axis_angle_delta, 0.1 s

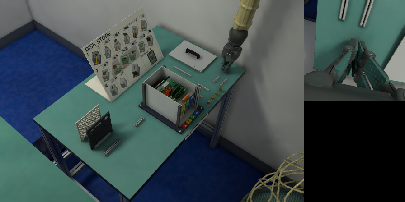R 427 -598 31, 6 -4 -100, 83 -55 7, 2. Base. Camera 699 627 1187, 6 -63 -77, -99 -10 0

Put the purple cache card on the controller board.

position: 0.1 0.1 1.9; gripper: 0.0
base: 0.0 0.0 0.0
